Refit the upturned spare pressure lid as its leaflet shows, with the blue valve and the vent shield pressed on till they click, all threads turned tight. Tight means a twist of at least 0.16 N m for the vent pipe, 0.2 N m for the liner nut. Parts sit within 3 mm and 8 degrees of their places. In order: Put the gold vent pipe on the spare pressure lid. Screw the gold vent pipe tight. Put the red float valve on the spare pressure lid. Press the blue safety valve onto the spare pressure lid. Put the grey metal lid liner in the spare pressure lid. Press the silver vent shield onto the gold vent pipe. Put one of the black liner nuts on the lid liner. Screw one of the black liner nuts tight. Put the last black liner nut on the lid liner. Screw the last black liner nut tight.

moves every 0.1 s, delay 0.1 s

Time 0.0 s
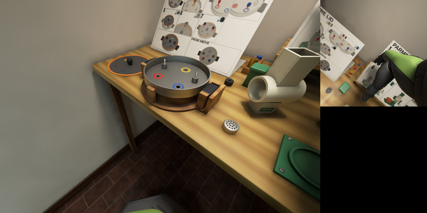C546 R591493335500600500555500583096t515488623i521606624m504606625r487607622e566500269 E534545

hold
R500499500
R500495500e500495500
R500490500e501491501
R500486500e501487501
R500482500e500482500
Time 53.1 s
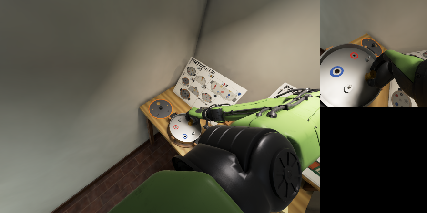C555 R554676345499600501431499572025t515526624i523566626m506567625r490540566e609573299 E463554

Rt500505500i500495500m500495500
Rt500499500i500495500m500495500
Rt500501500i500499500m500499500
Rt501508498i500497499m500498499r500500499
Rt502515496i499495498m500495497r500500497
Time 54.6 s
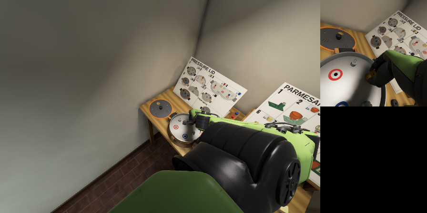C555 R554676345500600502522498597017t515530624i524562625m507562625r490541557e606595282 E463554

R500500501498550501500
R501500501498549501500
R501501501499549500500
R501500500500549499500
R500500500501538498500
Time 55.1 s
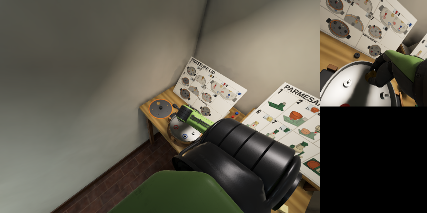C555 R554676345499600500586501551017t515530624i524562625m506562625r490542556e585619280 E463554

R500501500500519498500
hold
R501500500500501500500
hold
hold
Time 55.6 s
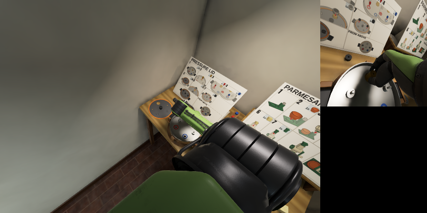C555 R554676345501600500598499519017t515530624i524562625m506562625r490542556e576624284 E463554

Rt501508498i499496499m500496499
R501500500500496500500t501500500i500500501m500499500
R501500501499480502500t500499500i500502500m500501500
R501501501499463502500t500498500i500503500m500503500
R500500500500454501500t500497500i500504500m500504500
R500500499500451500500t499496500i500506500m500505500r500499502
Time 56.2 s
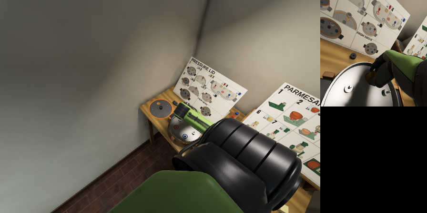C555 R554676345500600500589500545022t516527624i524564626m506564625r490542556e584620281 E463554

R499500500501451499500t499497500m500504500r500499505
R498501500502451500500t499499500r500498506
R498501500502451500500r500499506
R499500499501451501500r500500504
R500499499499452501500r500500503
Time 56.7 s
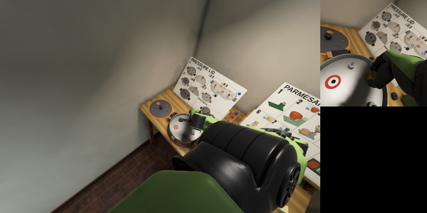C555 R554677345501600502522498598031t515524624i524570626m506569625r490540563e604599280 E463554

R499500500498452500500
R498500500499452500500
R500499500500454500500
R501499499500471501500
hold
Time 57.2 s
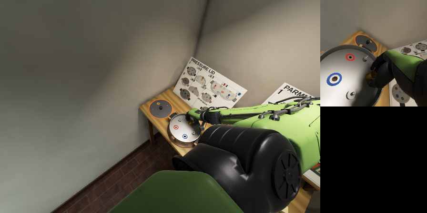C555 R554677345500600501439499579031t515524624i524570626m506569625r490540566e609575296 E463554

R500499500500499500500
hold
hold
hold
hold
Rt500505500i500494500m500495500
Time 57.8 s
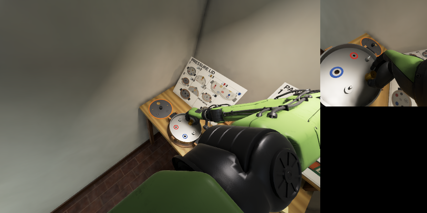C555 R554677345500600501432499573031t515524624i524570626m506569625r490540566e609573298 E463554

hold
Rt500505500i500493500m500495500
Rt500505500i500493500m500495500
Rt500499500i500493500m500495500
Rt501503499i500497499m500499499
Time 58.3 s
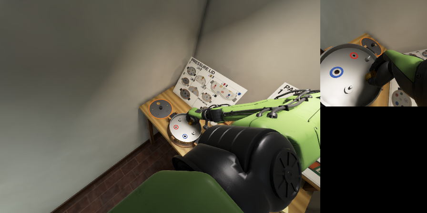C555 R554677345500600501432499574019t515529625i524563626m506563626r490540566e609573298 E463554

Rt501510497i499495498m500497498r500500499
Rt502517495i498493497m500495497r500500497
R500501500500510500500t502517495i498492497m500494497
R499501501499529500500i498491497m500493498r500500497
R500500501500543500500r500500497
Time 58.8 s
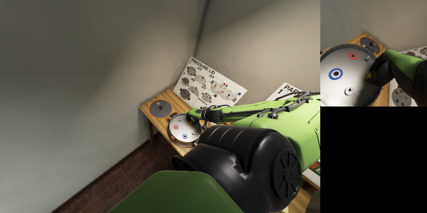C555 R554677345500600501440499580017t515529624i524561626m506562624r490540563e609574297 E463554

R500500500501548501500r500500497
R500501500502549500500t502517495r500500497
R500501500501549500500
R500500501499549500500r500501497
R500500501498549500500
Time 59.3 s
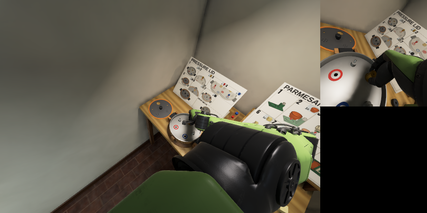C555 R554677345500600502524498597017t515530624i524561626m506562625r490540559e606596281 E463554

R501500501498548501500
R501500501498548501500m499493497r500501499
R501500501499548500500
R501500500500549498500
R500500500501538498500r499501500
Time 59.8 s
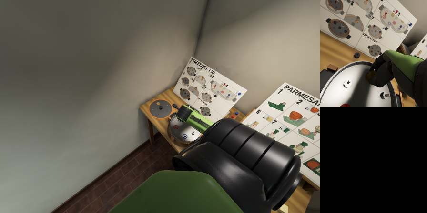C555 R554677345499600500590501543017t514530624i524561626m506562625r490542556e585619280 E463554

R500500500500519498500
hold
hold
Rt502511497i499493498m500494498
R501500500500496500500t501504499i500498499m500498499
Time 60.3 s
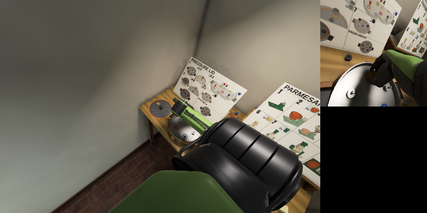C555 R554677345501600500598499519017t514530624i524561626m506562625r489543556e576624284 E463554

R501500500500480501500t500499500i500501500m500501500
R501500500499463502500t500498500i500502500m500503500
R500500500500453501500t499498500i500504500m500504500
R500500500501451500500t499497500i500504500m500505500
R499501500501451499500t500496500i500506500m500504500r500498504
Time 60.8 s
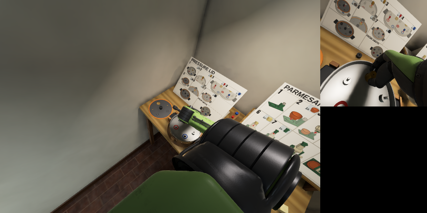C555 R554677345500600500575500566024t514526624i524565626m506566625r489543556e587618279 E463554

R498501500502451499500t500496500r501497506
R499500499502451500500t501499500m501501500r501498507
R499500499501451501500r500500505
R500500499499451501500r500500504
R499500500498451500500t500501500
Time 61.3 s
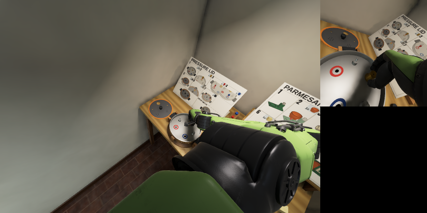C555 R554677345500600502496498600031t515523624i524570626m506569625r490540564e607593283 E463554

R498500501499452500500
R499499500500455501500
R501499499500472501500
R501499499500490500500
hold
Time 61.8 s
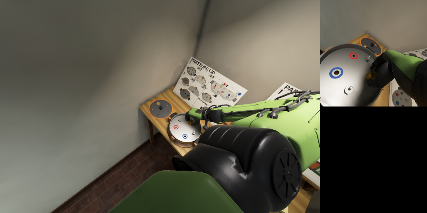C555 R554677345499600501433499574030t515524624i524570626m507569625r490540566e609574297 E463554

R500499500500500500500
hold
hold
hold
R500500500
Rt500505500i500493500m500495500
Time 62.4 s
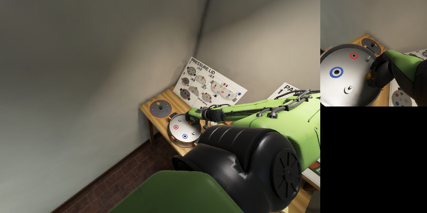C555 R554677345499600501432499574030t515524624i524570626m507569625r490540566e609573298 E463554

hold
Rt500505500i500493499m500495500
Rt500504500i500493499m500495500
Rt500499500i500496500m500495500
Rt500503499i499499499m500499499
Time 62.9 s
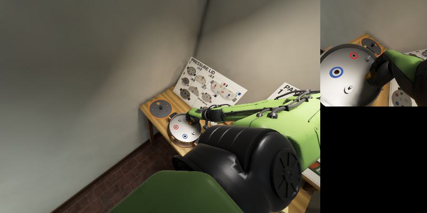C555 R554677345499600501432499574019t515528625i525562626m507563626r490540566e609573298 E463554

Rt501510497i499497498m500497498r500500499
Rt501516496i498494498m499495498r500500497
R499501500500510500500t502517495i499492498m499493497
R499501501499529500500r500500497
R500500501500543500500r500500497
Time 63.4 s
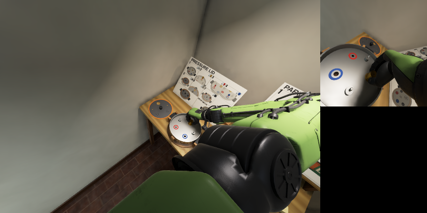C555 R554677345499600501441499580017t515529624i524561625m506562625r490540563e609575297 E463554

R500500500501549500500r500500497
R500501500502550500500r500500497
R500501501501549500500
R500500501499549500500r500501497
R500500501498549500500
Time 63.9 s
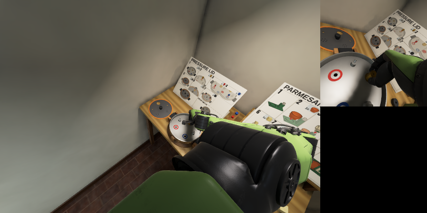C555 R554677345500600502525498597017t515530624i525561625m506562625r490540559e605597281 E463554

R500500502498549501500
R501500501499549501500t502515496r500501499
R501500501499549500500
R501500501500548498500
R500500500501538498500i498492498r500502499
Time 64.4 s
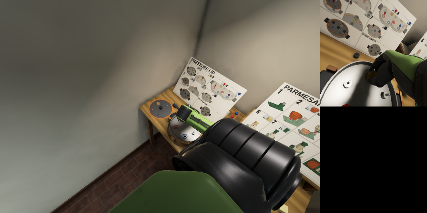C555 R554677345499600500591501542017t514530624i525561625m506562625r490542556e584620280 E463554

R500500500500519498500
R501500500500505499500
hold
hold
Rt501508498i499495499m500496499
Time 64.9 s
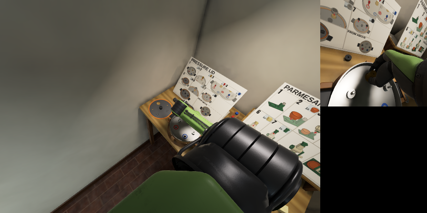C555 R554677345501600501599499517017t515530624i524561626m506562625r490544555e576624284 E463554

R501500500500497500500t500501500i500501500m500501500
R501500501499480501500t500499500i500502500m500502500
R501501501499462502500t500498500i500503500m500503500
R501501500499453501500t500497500i500504500m500504500
R500500499500451500500t500496500i500507500m500504500r500499502
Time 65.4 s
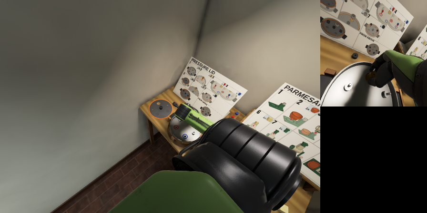C555 R554677345500600500586500551023t515527625i524564626m506565625r490544555e583621281 E463554

R499500499502451500500t500497499m500503500r500497506
R498500500502451500500i500503499r500497506
R498500500502451500500t500501500r500498506
R499500499501450500500t500501500r500500505
R499500499499450500500i499500500
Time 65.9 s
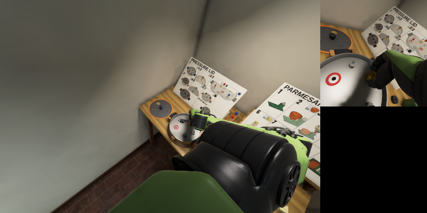C555 R554677345501600502515498599030t515524624i524570625m506569625r490540563e604600280 E463554

R499500500498451500500r500500502
R498500500499451501500
R499500500500454501500
R501499499501471501500
hold
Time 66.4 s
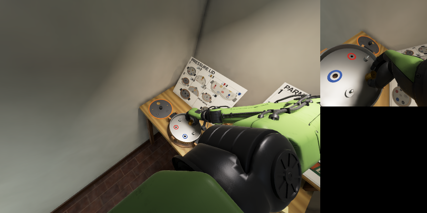C555 R554677345499600502435498576030t515524624i523570625m506569625r490540566e610576296 E463554

hold
R500499500500500500500
hold
Rt500503500i500497500m500496500
Rt500504500i500496500
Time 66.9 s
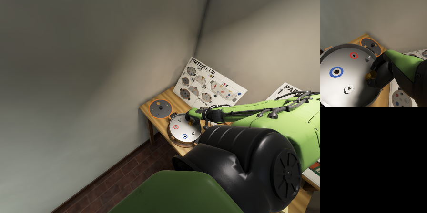C555 R554677345499600502432498573030t515524624i523570625m506569625r490540566e609574297 E463554

Ri500496500m501495500
Rt500503500i500496500m501495500
Rt500503500i500496500m500495500
Rt500498500i500496500m499500500
Rt500498500i500496500
Rt500503499i500500499m500498499
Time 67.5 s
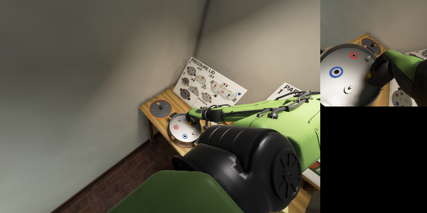C555 R554677345499600502432498574021t515527624i523563625m506563626r490540566e609574297 E463554

Rt501510498i500498499m500494498r500500498
Rt501510498i500497499r500500497
R500500500500503500500t501510498i499496499m500495498r500500497
R499501500499520500500t501510498i499495499m500494498r500500497
R499501500499538500500r500500497
R500500500500547500500t501512497r500500497
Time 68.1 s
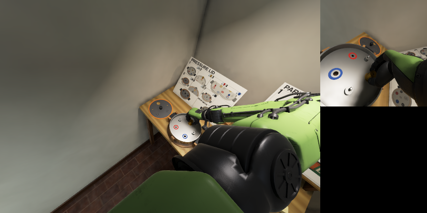C555 R554677345499600501436498577018t515529624i524562625m506561625r490540563e609576296 E463554

R500500500501549500500t502514497m500494498r500500497
R500501500501549500500t502515496i499494498m500493497r500501497
R500501500500549500500
R500501501498549500500r500501498
R500500501498549501500m499492497r500501499
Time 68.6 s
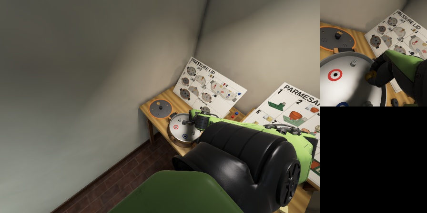C555 R554677345500600502524498597017t515530624i524562625m507561625r490541557e604600280 E463554

R500500501498549501500
R501500501499549500500r500501499
R501500501500549499500
R500500500501546498500
R499500500501529498500
